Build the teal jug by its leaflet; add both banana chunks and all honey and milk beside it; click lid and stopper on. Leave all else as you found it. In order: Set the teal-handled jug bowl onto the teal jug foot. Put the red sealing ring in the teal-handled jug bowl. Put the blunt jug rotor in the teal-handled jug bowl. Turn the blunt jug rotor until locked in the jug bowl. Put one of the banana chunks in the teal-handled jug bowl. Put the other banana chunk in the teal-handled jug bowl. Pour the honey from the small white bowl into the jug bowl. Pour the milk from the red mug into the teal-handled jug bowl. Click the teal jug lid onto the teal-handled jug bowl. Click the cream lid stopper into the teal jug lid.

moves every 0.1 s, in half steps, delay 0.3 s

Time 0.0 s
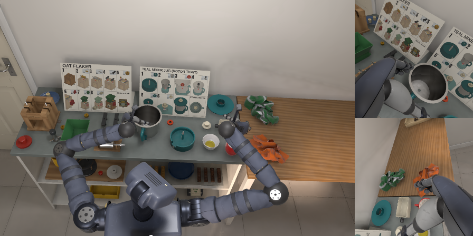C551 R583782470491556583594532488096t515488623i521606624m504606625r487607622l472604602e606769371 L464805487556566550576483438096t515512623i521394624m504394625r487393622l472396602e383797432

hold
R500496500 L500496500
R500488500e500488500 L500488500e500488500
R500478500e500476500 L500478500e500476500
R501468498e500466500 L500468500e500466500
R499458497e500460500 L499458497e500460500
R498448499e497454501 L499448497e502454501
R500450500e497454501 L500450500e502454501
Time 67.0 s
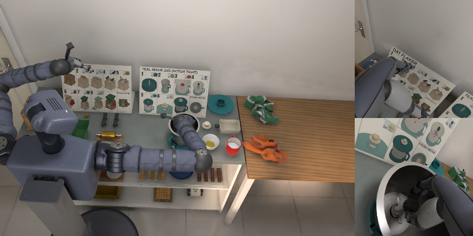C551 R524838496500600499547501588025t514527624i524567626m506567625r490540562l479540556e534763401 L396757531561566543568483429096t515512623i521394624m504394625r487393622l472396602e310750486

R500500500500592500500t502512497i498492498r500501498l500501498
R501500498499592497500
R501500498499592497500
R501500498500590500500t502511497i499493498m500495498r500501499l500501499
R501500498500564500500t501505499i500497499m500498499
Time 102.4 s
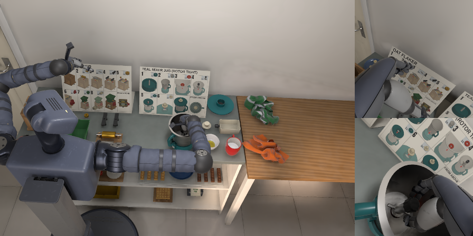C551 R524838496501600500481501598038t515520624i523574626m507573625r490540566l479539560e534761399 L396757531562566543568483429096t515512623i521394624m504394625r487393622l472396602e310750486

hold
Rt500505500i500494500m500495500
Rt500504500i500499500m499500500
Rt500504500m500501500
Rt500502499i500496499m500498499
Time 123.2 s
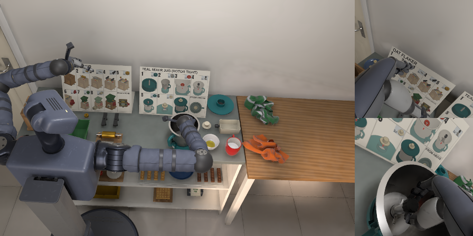C551 R524838496500600500527500596027t515525625i524568626m506567626r490540566l479539560e534760399 L396757531562566543568483429096t515512623i521394624m504394625r487393622l472396602e310750486

Rt501512497i499491498r500500497
Rt501512497i499491498r500500497l501501498
Rr500500497l500500498
Rr500500497l500500498
Rt501515496i499490497m500493498r500500497l500500498
R498504499t502525492i498485496m499488496l500501498
R498506499500506500500t503532488i497481494m499485494r500501498l500501498
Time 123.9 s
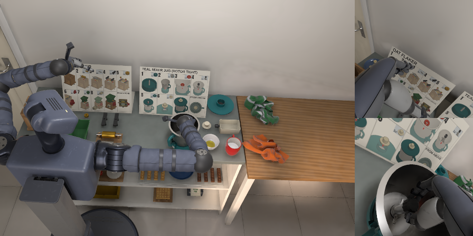C551 R524838496500600500527500596025t515526624i524566626m506566625r490540561l479540555e534760399 L396757531562566543568483429096t515512623i521394624m504394625r487393622l472396602e310750486

R499510497500522500500t504533487l500501498
R499510497498538499500m500486494r500501498
R501512498497548501500l500501499
R503512499499554502500m500484494r499501499
R504512497497554501500t510532488
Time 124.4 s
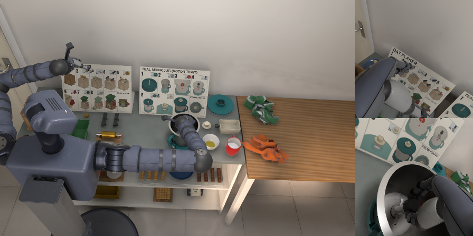C551 R524839496500600501538499593023t513527624i524565626m506565625r490541558l478541552e534761400 L396757531562566543568483429096t515512623i521394624m504394625r487393622l472396602e310750486

R504514497497554501500
R504514497497556501500t514532488m498483493r500502499
R504514497497554501500
R504514496498534499500t517532487i496484494
R503514495496510498500
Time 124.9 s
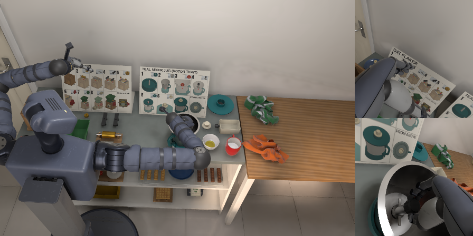C551 R523839497500600501577499564021t507528623i525563625m507566625r490542556l478542551e533767406 L396757531562566543568483429096t515512623i521394624m504394625r487393622l472396602e310750486

R503514495496484500500t520533487 L504500500
R504514496497466501500
R504514496497472501500
hold
Rt516533486i496482493
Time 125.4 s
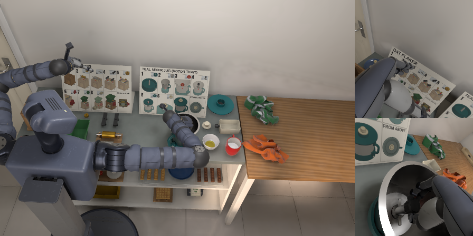C551 R523839497500600501582499557021t509528623i525563625m506565625r490543556l478542551e533770410 L396757531562566543568483429096t515512623i521394624m504394625r487393622l472396602e310750486

hold
R502502501500500500500
hold
hold
hold
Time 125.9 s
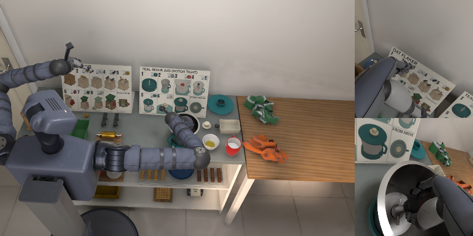C551 R524839496501600501576499565022t513527624i525564625m506565625r490543556l478542551e533768407 L396757531562566543568483429096t515512623i521394624m504394625r487393622l472396602e310750486

R500500500500500500500
hold
hold
hold
hold
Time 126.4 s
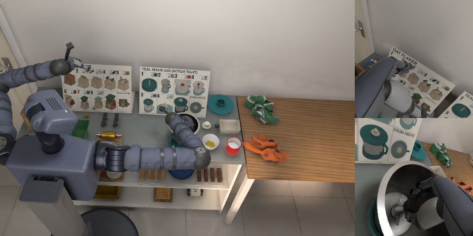C551 R524839496501600501575499566022t514527624i525564625m505564625r490543556l478542551e533768407 L396757531562566543568483429096t515512623i521394624m504394625r487393622l472396602e310750486

Rt508518495i497491497m500492497
Rt499500500i500500501m500499500
Rt500499500i500501500m500501500
Rt500498500i500502500m500502500
Rt501497499i500503499m500504499
Rt501495500i500506500m500506500r500499502l500499501
Rt501497500i499506500r500496504l501497503
Rm501503500r500499505l500499503
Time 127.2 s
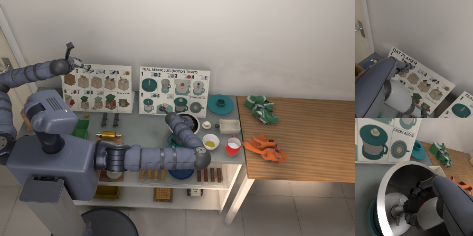C551 R524839496500600501575499566028t514524624i525566625m505567625r490543556l478542551e533768407 L396757531562566543568483429096t515512623i521394624m504394625r487393622l472396602e310750486

R500498500500502500500i499501500r500499503l501499505
R501498498499504502500t500501500r500501504
R499498497497482501500l501499504
R501498498498444499500r500500503l500500502
R501498498501440498500l500500502
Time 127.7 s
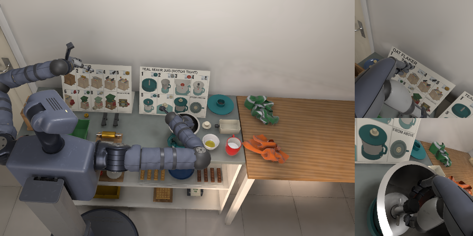C551 R524839496500600501576499565037t515520624i524572625m506572625r490541561l478540556e533768407 L396757531562566543568483429096t515512623i521394624m504394625r487393622l472396602e310750486

R501498498503468499500r500500502
Rr500499501
Rr500499501
Rt500504500i500495500m500496500
hold
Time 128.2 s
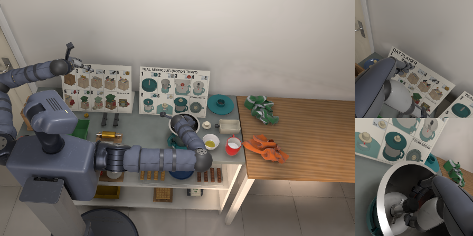C551 R524838496501600500551499586036t515521624i524572625m506573625r490541565l479539560e534763402 L397757531562566543568483429096t515512623i521394624m504394625r487393622l472396602e310750486

Rt500504500i500495500m500496500
Rt500500501i500496500m500496500
Rt500498500i500499500m500496500
Rt500504499i500498499m500499500l500500499
Rt501509498i499496499m500498499r500500498l500500498
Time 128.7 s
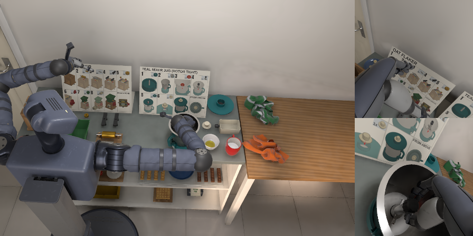C551 R524838496501600500551499586029t515524624i524568625m506569625r490540566l479539560e534763402 L396757531562566543568483429096t515512623i521394624m504394625r487393622l472396602e310750486

Rt501511498i499495499m500497499r500500497l501500497
Rt501508499i499496499m500498499r500500497
Rt501508499i499494499m500496499r500500497l501501497
Rr500500497
Rt501508498r500500497l500500498
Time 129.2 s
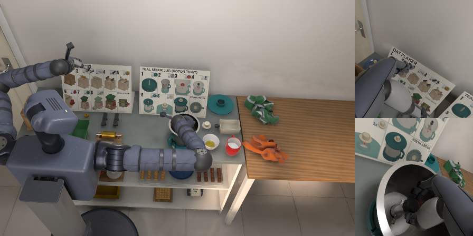C551 R524838496501600501551499586026t515526624i524567625m507567625r490540564l479539557e534763402 L396757531562566543568483429096t515512623i521394624m504394625r487393622l472396602e310750486

Rr500500497l500500498
hold
Rr500501498l500501498
R498502499
hold
Rr500501499l500501499
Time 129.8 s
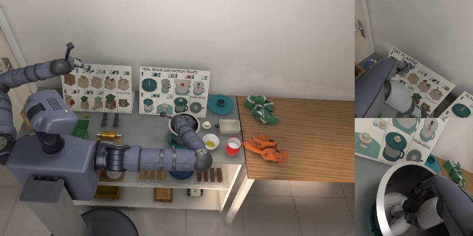C551 R524838496501600501551499586026t515525624i523566626m507566625r490540558l479541553e534763402 L396757531562566543568483429096t515512623i521394624m504394625r487393622l472396602e310750486

R498502499497500501500t501509498
Rt501511498i500493498m499495498r499501499l500501499
Rt502515496i499491497m499493497r499501499
R498504499500502500500t503526492i498486496m499488496
R498508499500506500500t504532488i498483494m500486494r500501500
R498508499500522500500i498483494r500501500
R500510500500538500500t505532488i497482494m500485494
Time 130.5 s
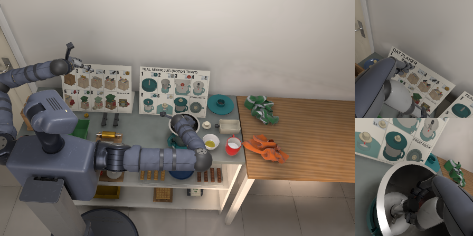C551 R524839496500600500551500586025t514526624i524566625m506566625r490542557l478542551e534763402 L396757531562566543568483429096t515512623i521394624m504394625r487393622l472396602e310750486

R500512500499546502500
R500512500499550502500t508532488
R501512498498550499500
R502512496498548499500t514532488i497485495m498483493r500500499
R503512495497530501500
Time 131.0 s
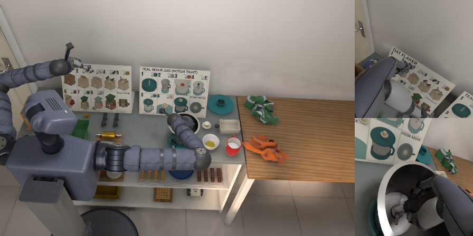C551 R523839496500600501570500571022t510527624i525564625m507566625r490543556l478542551e533767406 L396757531562566543568483429096t515512623i521394624m504394625r487393622l472396602e310750486

R504512493497506501500t519532488
R504512493497480501500
R503514495498464499500t520532488
R503514495498474499500
Rt517532487i496484494
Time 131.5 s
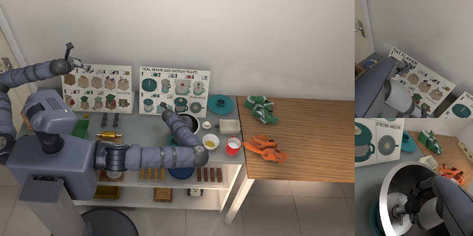C551 R523839497500600501588500548020t505529623i525562625m505566625r490543556l478542551e533772411 L396757531562566543568483429096t515512623i521394624m504394625r487393622l472396602e310750486

hold
hold
R502502501500500500500
hold
Rt515533486m501484493
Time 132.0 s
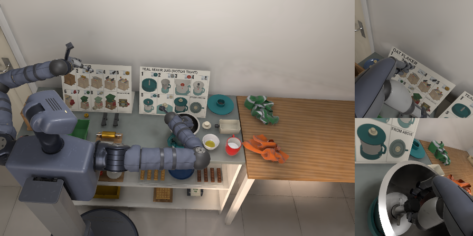C551 R523839496501600501577499563021t511528624i525564625m505565625r490543556l478542551e533769408 L396757531562566543568483429096t515512623i521394624m504394625r487393622l472396602e310750486

hold
R499500502500500500500
R499500502
Rt516533486i496482494
hold
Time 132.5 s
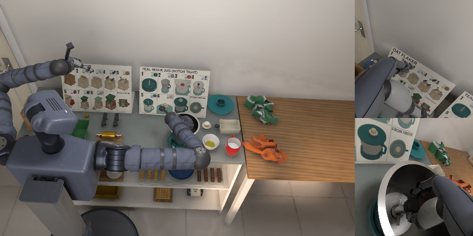C551 R523839496501600501577499564022t512528624i525564625m506565625r490543556l478542551e533769407 L396757531562566543568483429096t515512623i521394624m504394625r487393622l472396602e310750486

Rt515532487i496483494m499485493
Rt506516495i498492497m499493497
Rt498500500i500500499m501500500
Rt499499500i500502500m501502500
Rt499498500i500503500m501503500
Rt500497500i500504501m500503500
Rt501492500i500508500m500508500r500499502l500499502
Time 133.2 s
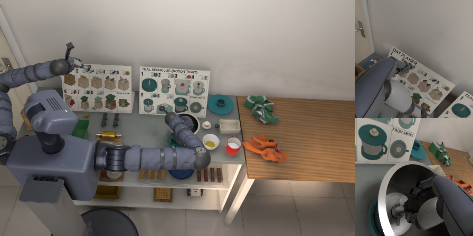C551 R523839496500600501576499564024t513526624i525564625m506566625r490543556l478542551e533768407 L396757531562566543568483429096t515512623i521394624m504394625r487393622l472396602e310750486

Rt502492500i499509500m500508500r500499504l500499503
Rt502495500m500505500r500497505l501498505
Rr500499506l500499503
Rt501500500l501498503
R501496498499502502500r500501503l501499503
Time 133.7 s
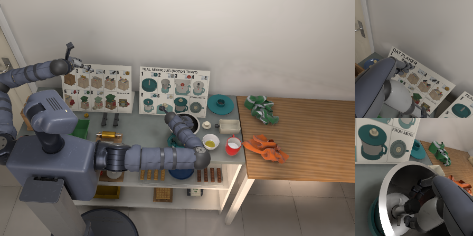C551 R523839497500600501577499564040t513518624i525573625m507575625r490542558l478541553e533769408 L396757531562566543568483429096t515512623i521394624m504394625r487393622l472396602e310750486

R499490497497504501500r500500502
R499476497r500500502l500500502
R498460499
R500442500501500498500
R501428503504500497500
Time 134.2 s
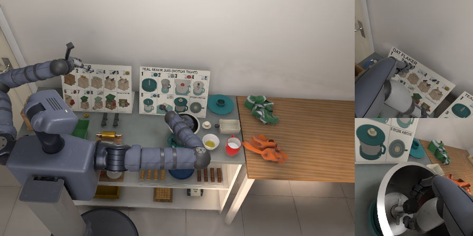C551 R523837496500600500578500563044t515517624i524576625m507576625r490540565l479539558e533768408 L397757531562566543568483429096t515512623i521394624m504394625r487393622l472396602e310750486

R501426507506500492500
R504430511510502485500
R504438515514502480500
R504444520519502476500
R503448521520502474500
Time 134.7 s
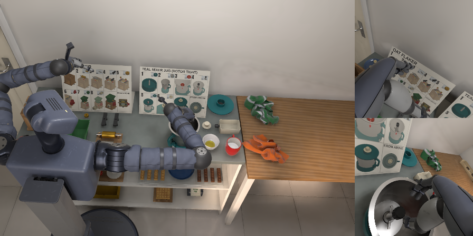C551 R524820497505600504578494562044t515517624i524576625m507576625r490541566l478539559e534765405 L396757531562566543568483429096t515512623i521394624m504394625r487393622l472396602e310750486

R503450521521502472500
R505450522522502473500
R505450522522502473500
R505452522520502474500
R505452521520502474500
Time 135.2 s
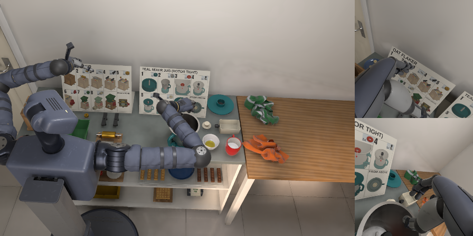C551 R526804504529593521574464557044t515517624i524576625m507576625r490541566l478539559e533766408 L396757531562566543568483429096t515512623i521394624m504394625r487393622l472396602e310750486

R504456520520502474500
R503462517518502478500
R505470513513502482500
R504480511508502488500
R502490505505500494500
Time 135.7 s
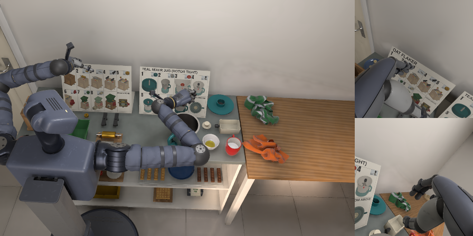C551 R528790510550578537563437546044t515517624i524576625m507576625r490541566l478539559e533770412 L396757531562566543568483429096t515512623i521394624m504394625r487393622l472396602e310750486

hold
hold
B500500499
B500500491
B500500477
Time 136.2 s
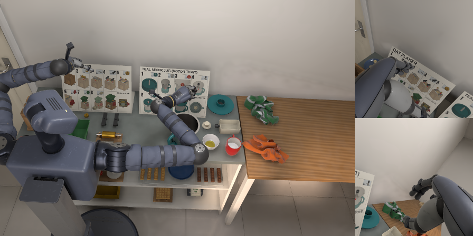C551 R529786512556571541558430542044t515517624i524576625m507576625r490541566l478539559e532771414 L396757531562566543568483429096t515512623i521394624m504394625r487393622l472396602e310750486

R503500499 L503500499 B500500461
R506500496 B500500449
B500500440
R502500496 L504498497 B501500433
L501500498 B501500430
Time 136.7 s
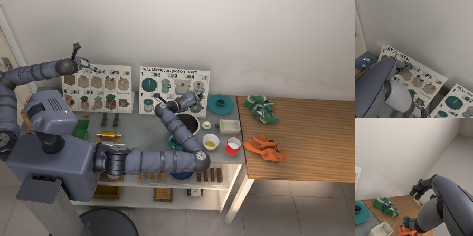C551 R539786500560571536561430537044t515517624i524576625m507576625r490541566l478539559e534771405 L408757531565566538562483423096t515512623i521394624m504394625r487393622l472396602e316750492

L500500500 B500500432
B500500436
R498498499500502500500 B500500443
B500500454
B500500467
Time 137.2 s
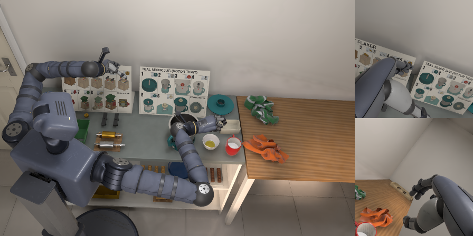C551 R563786459567571520569430520044t515517624i524576625m507576625r490541566l478539559e533771369 L445757522572566520540483410096t515512623i521394624m504394625r487393622l472396602e345750508

L496500504 B500500482
R496500504 L494500504
L494500504
R498498504
R500500500500498500500
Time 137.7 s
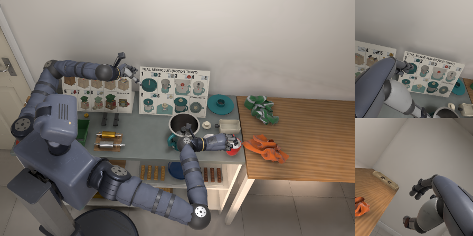C551 R571786436569572511571430510044t515517624i524576625m507576625r490541566l478539559e529771348 L462757514574566510528483405096t515512623i521394624m504394625r487393622l472396602e365749514

R501500498
R501500498500500500500
hold
hold
hold
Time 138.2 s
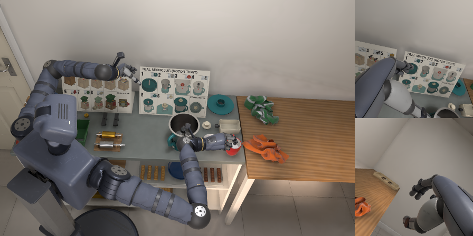C551 R570786437569572511571430511044t515517624i524576625m507576625r490541566l478539559e529771348 L462757514574566510528483406096t515512623i521394624m504394625r487393622l472396602e364750514

Li499500500m500505500r500501500
Li497500500m500529496r500518501l500505503
Li496500500m501553477r501547490l503533506
Li495500500m502551460r502562461l507560489
Lm502529457r502542450l507556459
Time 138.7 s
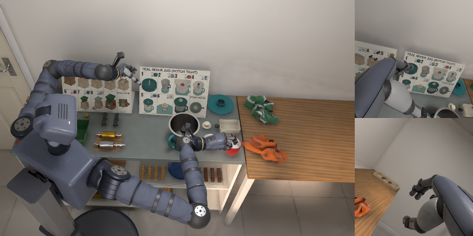C551 R570786437569571511571430510044t515517624i524576625m507576625r490541566l478539559e529771348 L461757515574566510528483406096t515512623i521394624m504395625r487393622l472396602e364750514

Lm501509473r501515459l502527455
Lm500501490r501502482l501504474
Lm500501497r500500495l500499491
Lr500500498l500499496
Ll500499497
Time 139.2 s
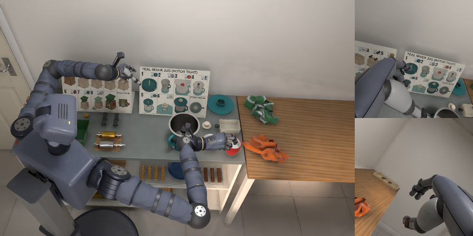C551 R570786437569571511571430510044t515517624i524576625m507576625r490541566l478539559e529771348 L461757515574566510528483406072t515512623i515395624m506456576r490459570l478462566e364750514

hold
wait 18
L494506508t500497501i500508502
L484514519t500489502i500517502
L465522534t500489501i500516501
L448528546t500488500i500511500
